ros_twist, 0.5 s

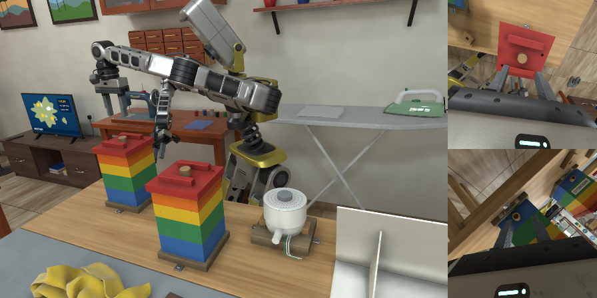R 355 -150 103, 43 72 -54, -50 69 53, 40. L 498 -45 355, 0 -1 -100, 58 -81 0, 54. Base. Camera 668 1042 607, -44 -82 -38, -86 50 -7

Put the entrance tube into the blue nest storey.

finished: true
